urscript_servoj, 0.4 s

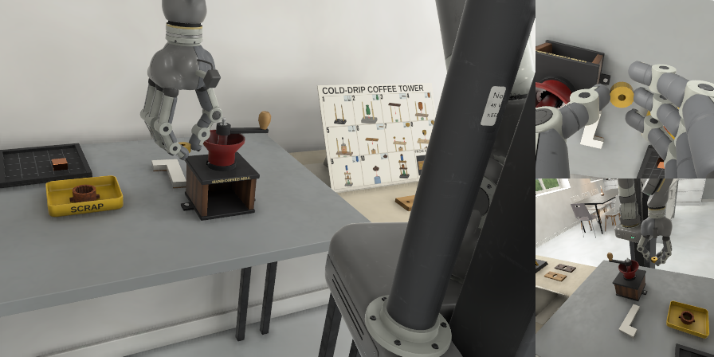R joints -31 18 21 103 -27 71 -80, 399 383 177, 0 1 -100, -41 91 0, 24, tips 0 -28 176, 30 12 177, 0 19 179, -30 12 177. Torso joints 668. Camera -400 409 491, 88 -21 -43, -19 -98 9
servoj([-0.5393, 0.3060, 0.3638, 1.7965, -0.4641, 1.2420, -1.3945])
rq_move(216)
set_thumb([0.000, -0.028, 0.176])
set_index([0.030, 0.012, 0.177])
set_middle([0.000, 0.019, 0.179])
set_ring([-0.030, 0.012, 0.177])
set_torso([0.668])

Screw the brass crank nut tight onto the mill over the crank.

servoj([-0.3708, 0.2807, 0.4425, 1.7492, -0.5065, 1.3485, -2.1859])
rq_move(242)
set_thumb([0.000, -0.017, 0.173])
set_index([0.030, 0.010, 0.176])
set_middle([0.000, 0.008, 0.175])
set_ring([-0.030, 0.010, 0.176])
